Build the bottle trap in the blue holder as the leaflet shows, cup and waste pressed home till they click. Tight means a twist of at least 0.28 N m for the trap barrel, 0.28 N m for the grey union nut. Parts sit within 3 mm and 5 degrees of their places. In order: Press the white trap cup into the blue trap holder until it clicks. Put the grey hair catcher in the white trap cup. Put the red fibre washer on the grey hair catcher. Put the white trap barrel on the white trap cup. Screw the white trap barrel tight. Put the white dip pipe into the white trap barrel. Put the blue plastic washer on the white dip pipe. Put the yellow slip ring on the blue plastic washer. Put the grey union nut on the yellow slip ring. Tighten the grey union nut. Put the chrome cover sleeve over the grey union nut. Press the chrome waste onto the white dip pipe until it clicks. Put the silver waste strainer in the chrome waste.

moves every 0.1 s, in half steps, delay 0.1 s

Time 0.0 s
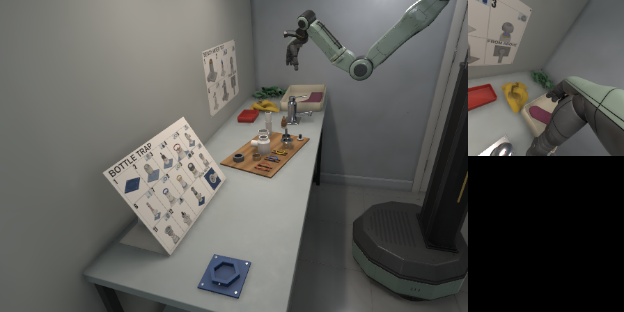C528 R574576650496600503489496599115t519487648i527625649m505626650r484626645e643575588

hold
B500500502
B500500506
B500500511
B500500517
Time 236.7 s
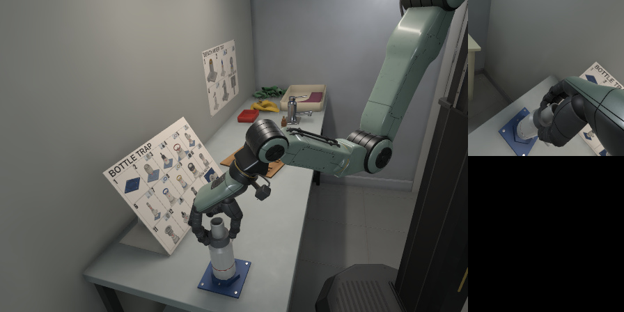C528 R479617376500600500401500513040t512527648i533585650m508588650r487552567e580591417

hold
Rt519535490m499480493
hold
R501500504t511520496i497491498m499489497
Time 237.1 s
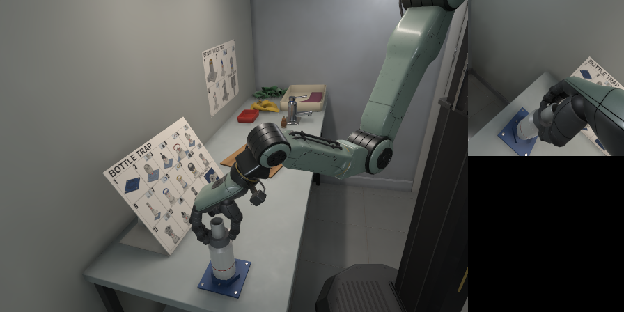C528 R479617376499600500402499520040t511527648i533584650m508588650r487552567e579591415

R502498501t500502500i500499500m500499500
Rt499500500i500501500m500501500
Rt500499500
Ri499500500m499500500
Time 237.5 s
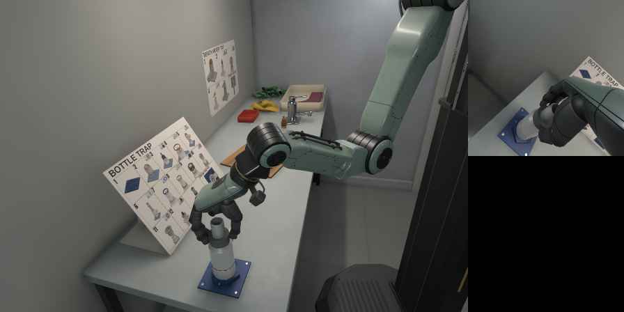C528 R479617376499600500402499521044t510525648i534586650m509590650r487552567e579591415

Rt500499500i499500500m500501500
R502494501t500496500i499504500m500504500
R502482501t505492500i498508499m500508499r500498505
R500464500t507491500i498511499m500509499r500496508
R501440498t506494501i499507500m500505500r500497509
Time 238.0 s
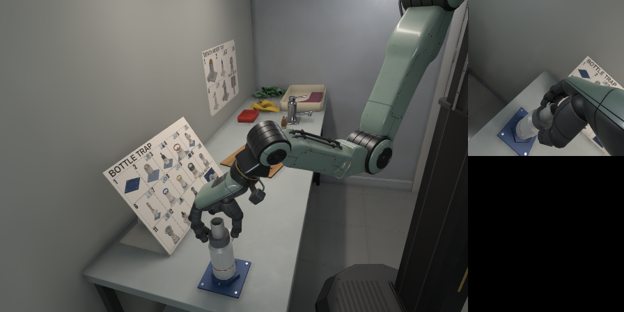C528 R480615376500600500402500522053t512520648i532591650m508594650r487551568e579590415

R501432498t504497500m500501500r500499507
R498440499t502499500m500498500
R500458500t502500500i500499500r500500502
R500476500m500499500r500500501
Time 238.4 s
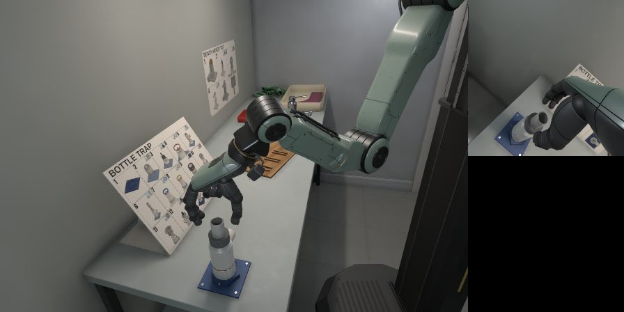C528 R479602376499600500402499522065t518514648i531598650m508599650r487548578e574588412

R500488500r500500501
hold
hold
hold
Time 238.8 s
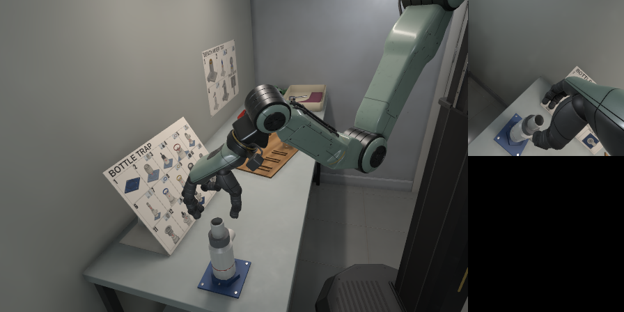C528 R480598376500600500402500522064t519514648i531598650m508598650r487548580e573587411

Ri499501500
Rt500494501i497507501m499487495
Rt500485502i494514502m498469480
Rt500478500i493521500m499462458
Rt500480498i493518498m501474453
Ri494511497m501487470
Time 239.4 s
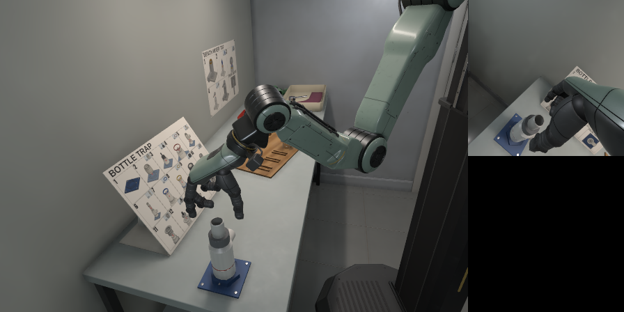C528 R479598376500600500402500522072t519499650i525615651m506565625r487548580e573587411

Rm501496489
Rm500498492
hold
Rm500500496
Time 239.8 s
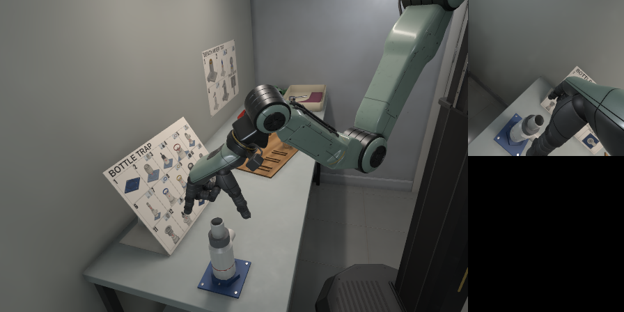C528 R479598376500600500402500522082t519487647i519624649m508552594r487548580e573587411

R501500504t500506501i500498501
R506504521t500510501i500494501
R511510543498502499500t500512501i500491501
R517516566494506500500t500511500i500491500
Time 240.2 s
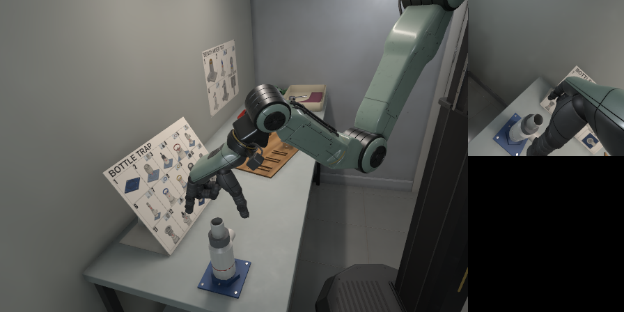C528 R480599378500600501402500522074t519493649i519620650m508552590r487548580e573588412

R522518584491510503500t500510500i500491500
R524522596491514503500t500510500i500491500
R527524601489516503500t500510500i500490500
R526524603488518505500t500511500i500489500
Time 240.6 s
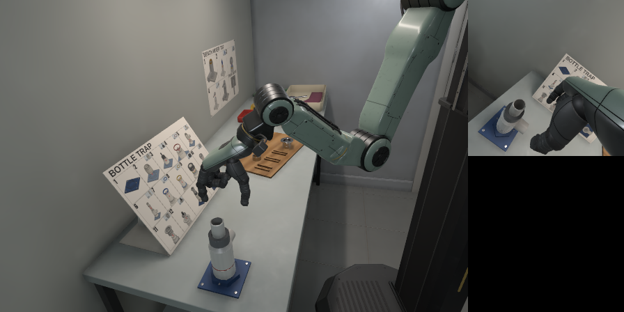C528 R484603395498600494404500529054t519507649i519608650m508552590r487548580e582593422

R526526603488518505500t500503500i500490500
R526526603488518505500t501508500i501491500m500500499r500500499
R528526603487520507500t500499500i500499500m500501500r500500501
R529526601487520507500t500502500i500499500m500500501r500500501
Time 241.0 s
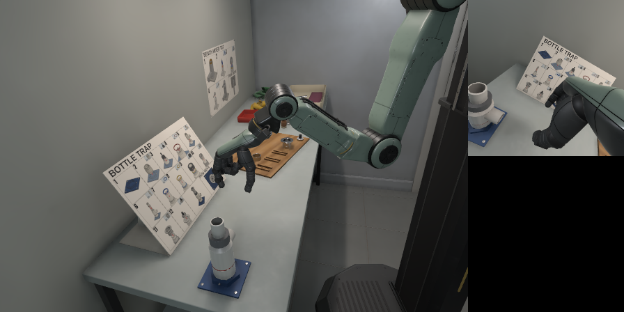C528 R490608418493599485409500541038t520516649i520594650m508552589r487548579e595598433

R527526601487520507500t500506499i500492499m500500499r500500499
R527524601487522508500t501518497i502481497m500500496r500500496
R528526603486522510500t500501500i500501500m501500500r500500499
R528526603488522511500t499493501i499509501m500500502r500500502
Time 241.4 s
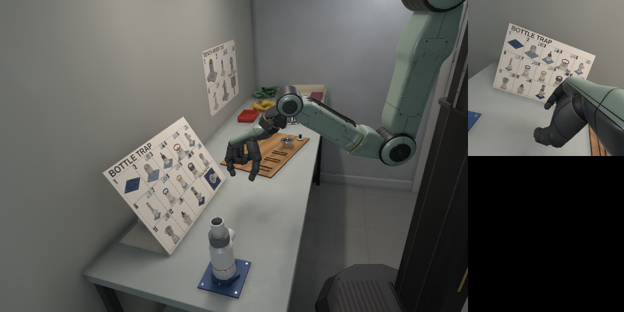C528 R496614440484596475416500555024t520525648i521584649m508553588r487548578e609600437

R527526601489522509500
R527528599491522510500r500500501
R527530601490522512500t500499500
R527528601490522512500
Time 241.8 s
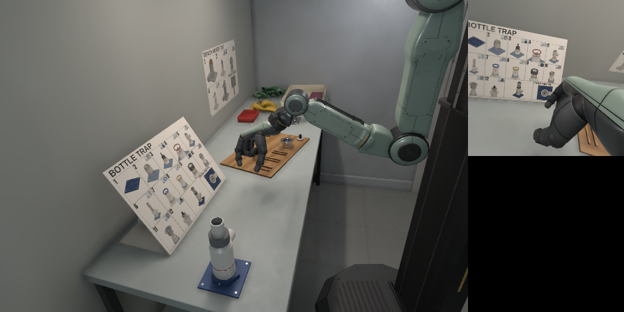C528 R501619462473591469426501568035t519519649i520593650m508553589r487548580e618600436

R529528601490522512500
R527528601492522512500
R527528601494520513500
R526528598494520511500
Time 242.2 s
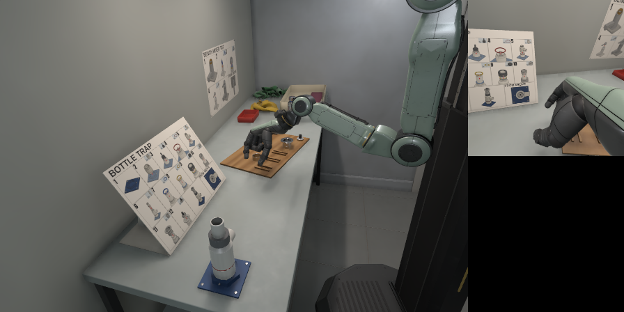C528 R507625485459585467438501579035t519519649i520593650m508553590r487548580e620600434

R526530598493520510500
R525530600494518511500
R524530598496516511500
R520528588497514510500
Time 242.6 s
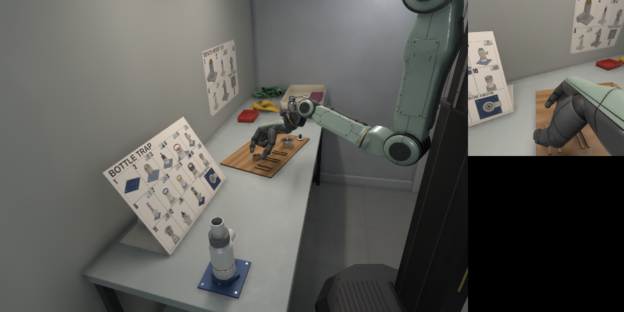C528 R512631507447579468450501586035t519519649i520593650m508553590r487548580e616600436

R518526577498512506500
R511520558499508504500
R506516540499506502500
R503512524
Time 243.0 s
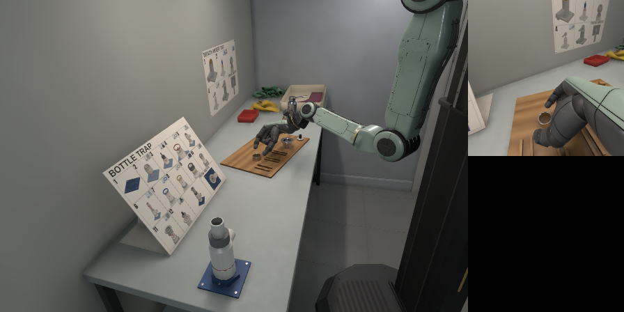C528 R516637524440574471457501590035t519519649i520593650m508553590r487548580e612600442

R500508513
hold
R499502502
hold
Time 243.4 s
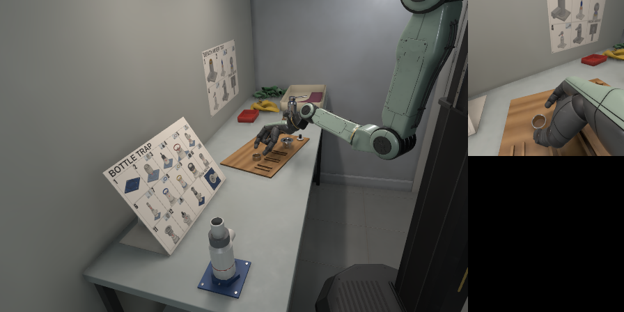C528 R516638528439574472458500591035t519519649i520593650m508553590r487548580e611600444

hold
hold
R484516491
R469530484501500498500
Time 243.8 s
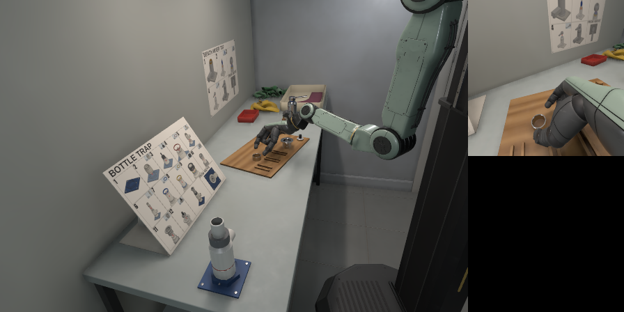C528 R516639528439574472458500591035t519519649i520593650m508553590r487548580e611600444

R476532488
R492526498
R500516500
hold
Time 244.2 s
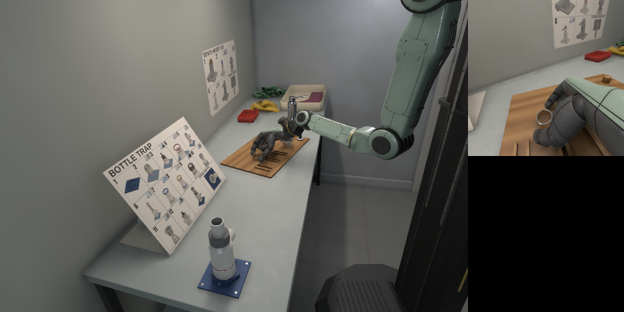C528 R512646526440575472458500591035t519519649i520593650m508553590r487548580e610599445

hold
hold
R500502500t500502500i500499500
Rt500505500i500495500
R500502500t500505500
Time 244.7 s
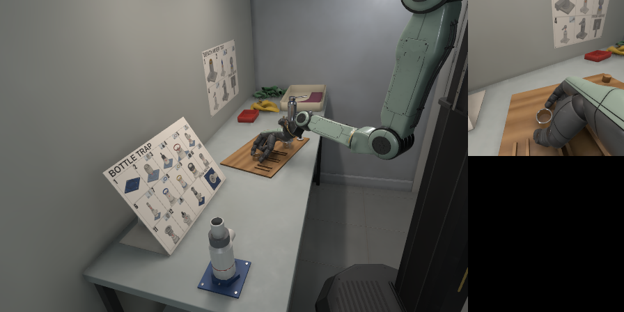C528 R512646526440575472458500591035t519519649i520593650m508553590r487548580e610599445

Rt500505500i500495500
Rt500504500i500496500
Rt500504500i500496500
Rt499504500i500496500
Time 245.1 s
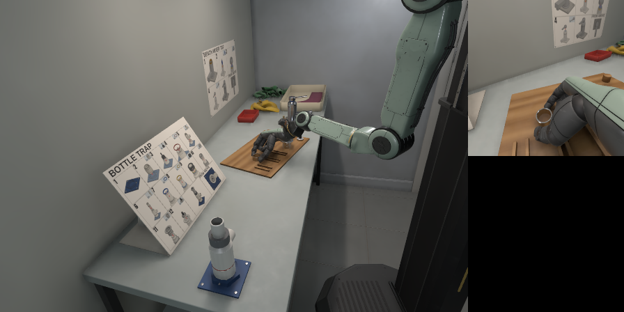C528 R512646526440575472458500591027t520524649i520587650m508553589r487548580e610599445

Rt499504500i500496500
Rt499505500i500495500
Rt499505500i500495500
Rt499503499i500497499
Rt500510498i501491498m500500498r500500498
Rt500517496i502484496m500500496r500500496
Rt499511498i501491498
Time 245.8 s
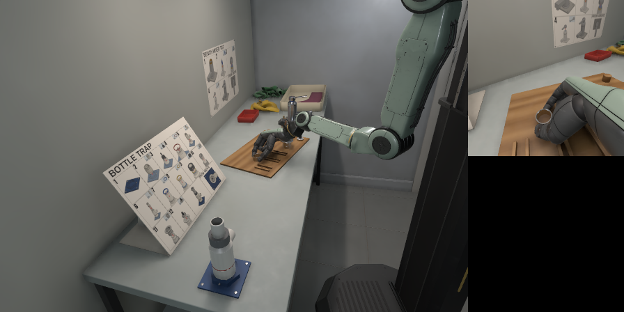C528 R512646526440575472458500591019t521529649i520582650m508553588r487548578e610599445

Rt500508498i501493498m500500496r500500496
R500498500m500500496r500500497
R497484491m500500496r500500497
R491470476i501493499m500500496r500501497
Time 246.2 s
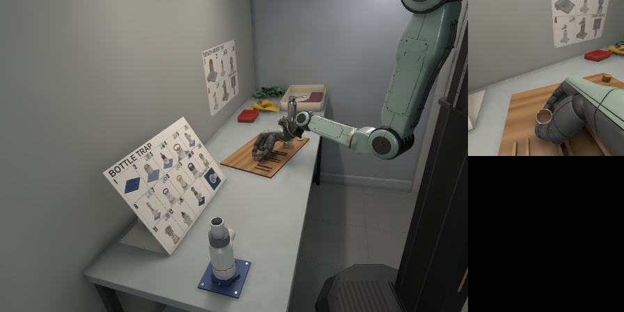C528 R512646526440575472458500591019t520529648i520582649m508553583r487548574e610599445

R482464452500498500500m500500496r500501497
R472464430500496500500t500510498i501491498m500500496r500501497
R468464414500494500500t500511498i501488497r500501497
R466462408499494502500t501513497i502486497m500501498
